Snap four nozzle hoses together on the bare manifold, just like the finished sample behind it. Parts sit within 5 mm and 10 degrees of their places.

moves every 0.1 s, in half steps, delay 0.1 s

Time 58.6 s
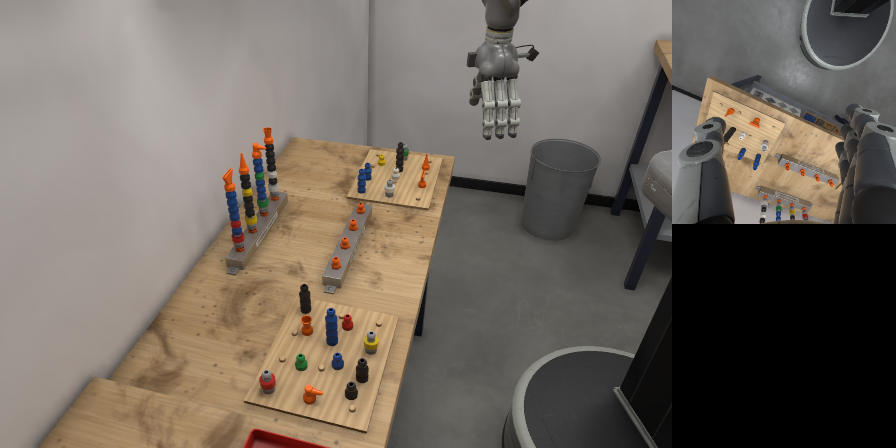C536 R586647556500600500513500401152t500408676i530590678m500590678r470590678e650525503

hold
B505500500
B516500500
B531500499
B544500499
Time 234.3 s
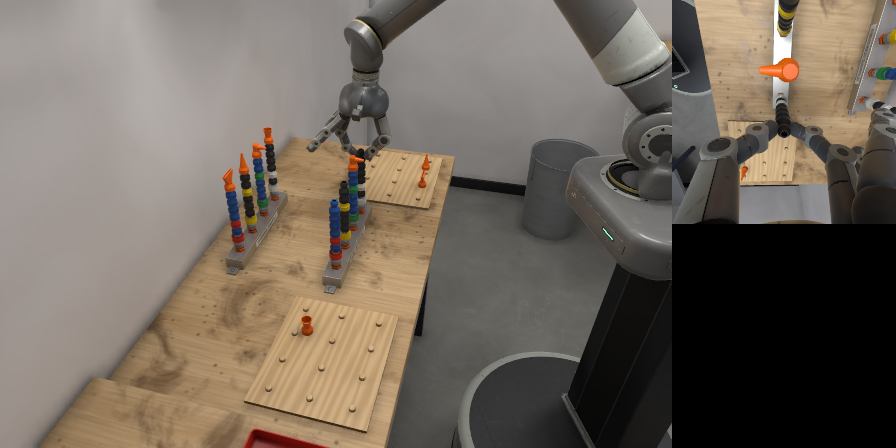C536 R508662539495600502404495528012t500481675i530615665m500516677r470609669e579537490

R501524498
hold
R501522498
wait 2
R501512498
R501504498
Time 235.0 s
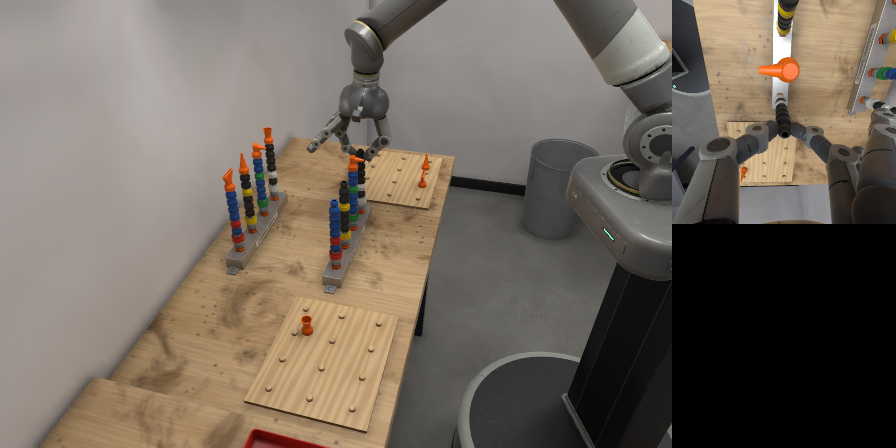C536 R508662539495600502404494528012t500481674i530615665m500517677r470609669e578538490

R501498498
R501494498
hold
hold
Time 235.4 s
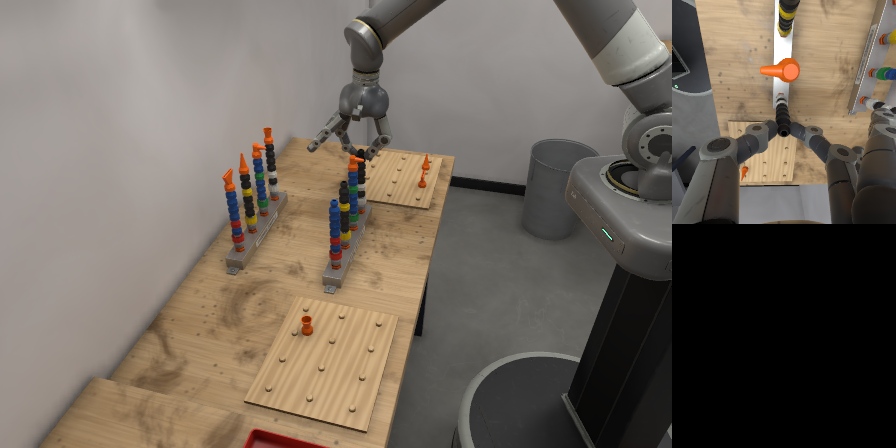C536 R509662538495600501404495528013t500480675i530615665m500516677r470609669e579537490

Rt500506498i500498501m500492497r500497501
Ri500497502m500490497r500496502
Rt500505498m500492497
R500500500t500501499i500501500m500497499r500501500
R500502500t500499500i500502498m500501500r500503499
Rt500497500m500503500
Rt500496500m500504500
Rt500495500i500501500m500505500
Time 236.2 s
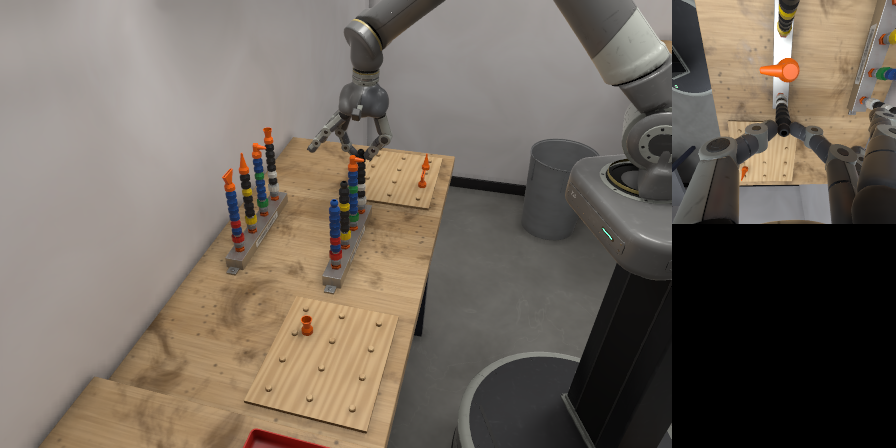C536 R508661539495600501404495528014t500479675i530614666m500517678r470608670e579537490

Rt500495500i500505497m500506500r500508494
Ri500507495r500511492
R502498501i500507494r500512491
R505480506r500509492
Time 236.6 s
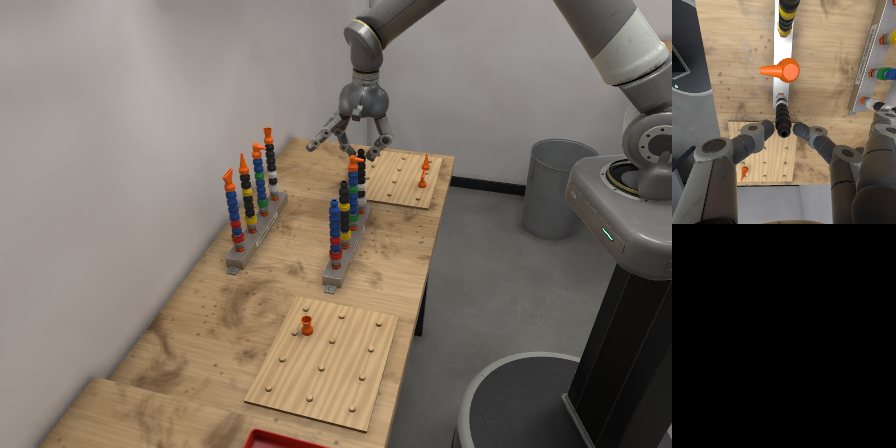C536 R508662538495600501404495528024t500475675i530618663m500522678r470612667e579537490

R513464516i500504497r500506495
R534470541r500504496
R555492568
R563514581
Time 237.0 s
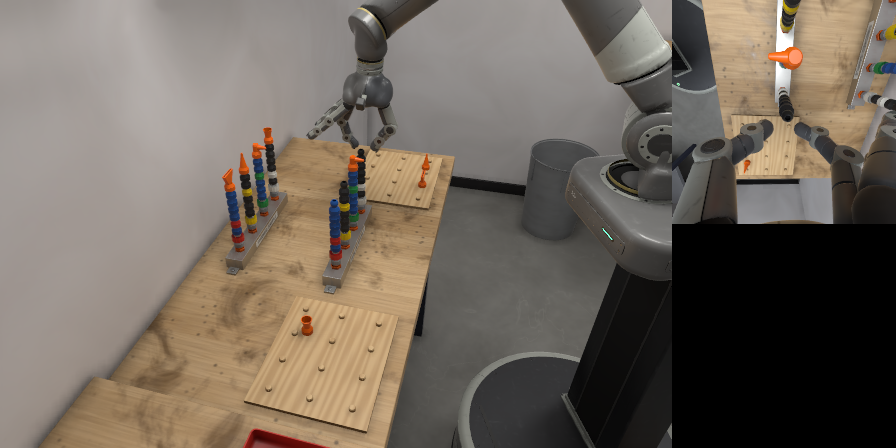C536 R512656543495600502404495528027t500473675i530624658m500524678r470624657e582535491

R564528582
R564536579i500502498r500503497
R564540579r500503497
R564542579r500503497
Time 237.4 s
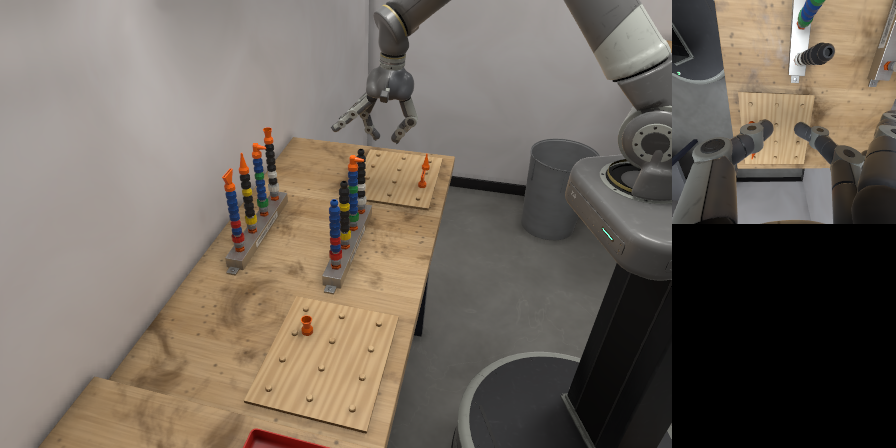C536 R527661561495600501404495528027t500473675i530623658m500524678r470619662e586537500

R562544578r500503497
R561546577r500507494
R560550574
R559552573r500507494
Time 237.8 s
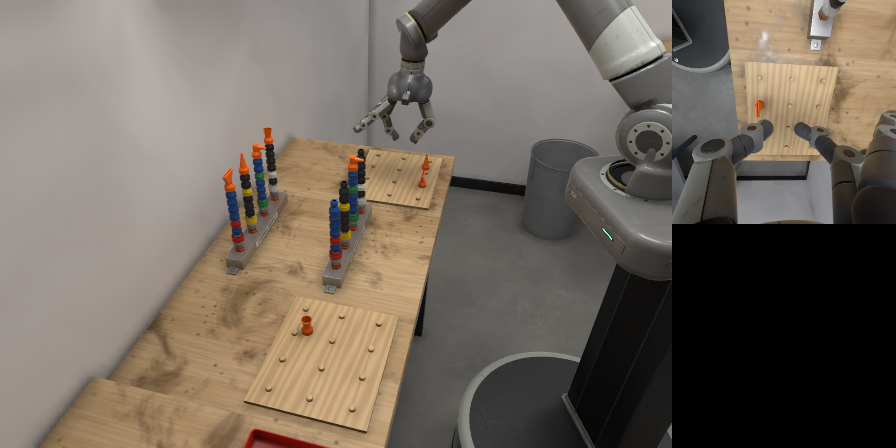C536 R540671578495600501404495528027t500473675i530623659m500524678r470618663e588543512

R559554573
R555558568
R549558562
R537550545
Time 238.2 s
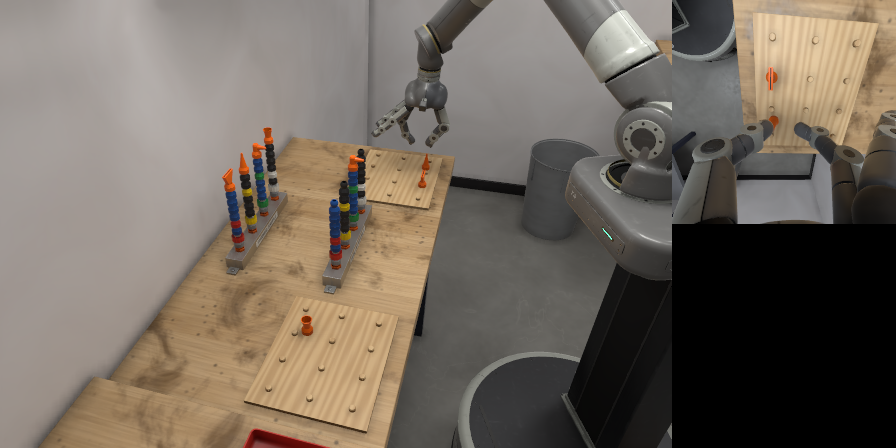C536 R552682592496600501404496528027t500473675i530623659m500524678r470625657e591552525

R522538528
R509520511
hold
hold
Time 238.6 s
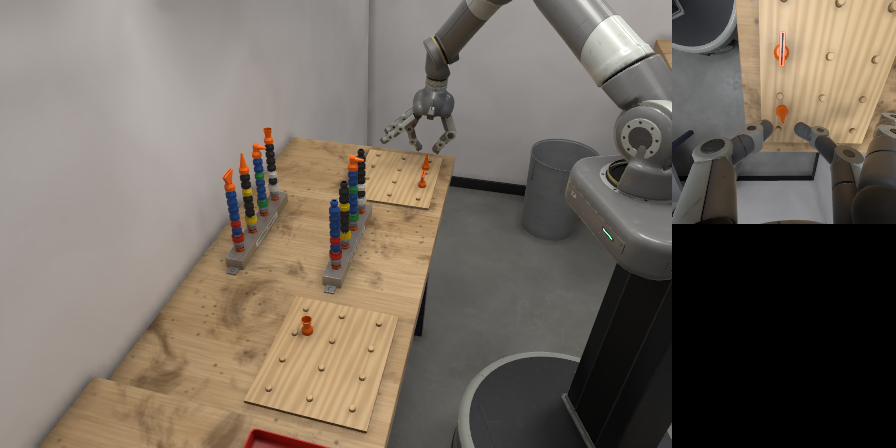C536 R559692601495600501404495528027t500473675i530623659m500524678r470625657e592559531

hold
hold
R500516500
R500532500
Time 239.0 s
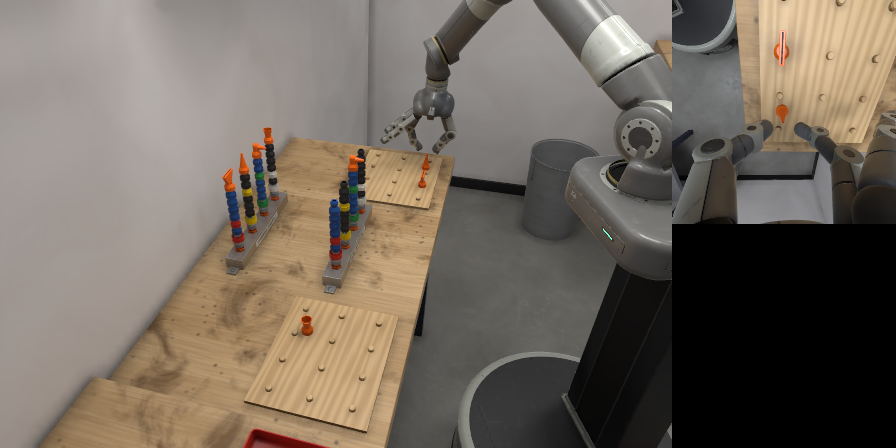C536 R559692601495600501404495528027t500473675i530623659m500524678r470625657e592558531

R500544500
R500544500
R501536498
R498524499
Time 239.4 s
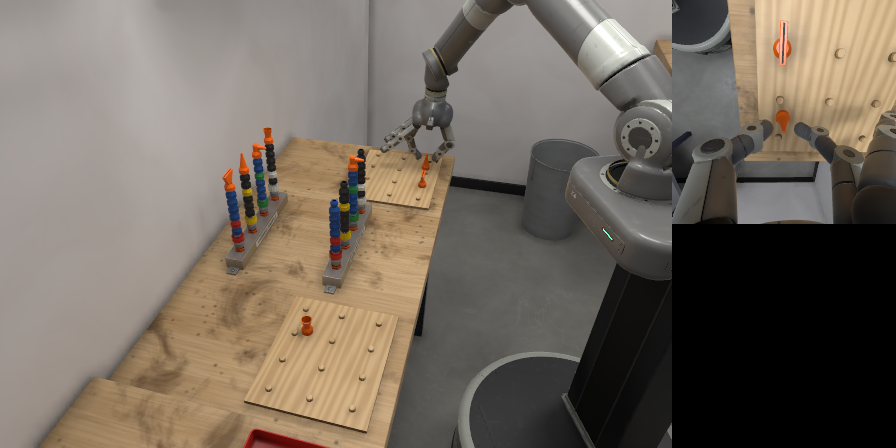C536 R559701601496600501404495528027t500473675i530623659m500524678r470625657e591564534

R498512499
hold
hold
R500500500
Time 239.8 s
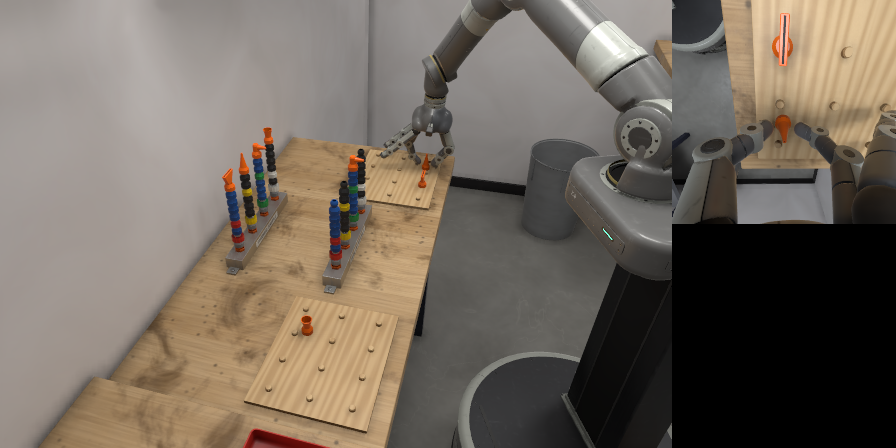C536 R559704601495600501404495528027t500473675i530623659m500524678r470625657e590566535

Rt500503500i500502498m500496500
hold
Rt500504500m500496500
Rt500503500m500496500
Rt500503500m500496500
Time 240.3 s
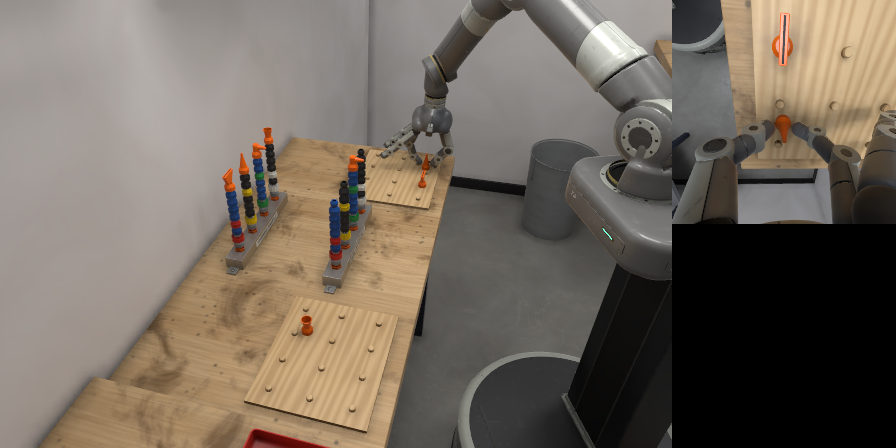C536 R559704601495600501404495528021t500476675i530622659m500520678r470625657e590566535

Rt500503500m500496500
Rt500503500m500496500
Rt500503500m500496500
Rt500503500m500496500
Rt500499500m500498499
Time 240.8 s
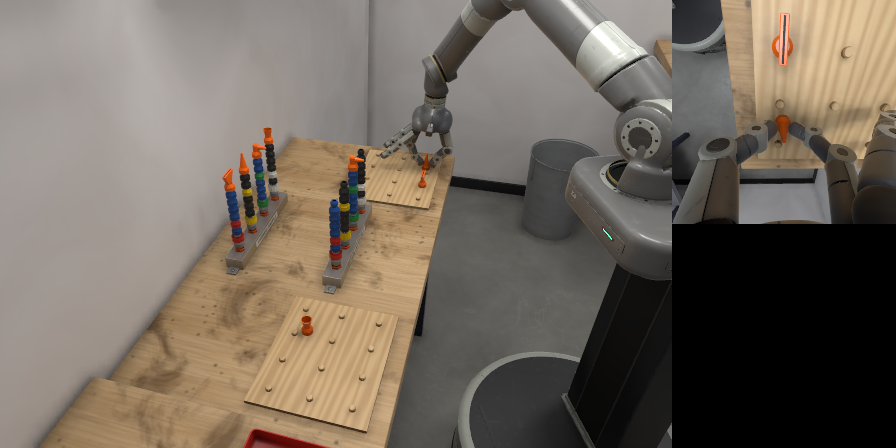C536 R559704601495600501404495528013t500480675i530622659m500516678r470625657e590566535

Rt500502499i500501499m500494497r500498502
Rt500505498i500497503m500490496r500494505
R500496500t500507498i500492506m500490496r500490508
R501480498i500491507r500491507
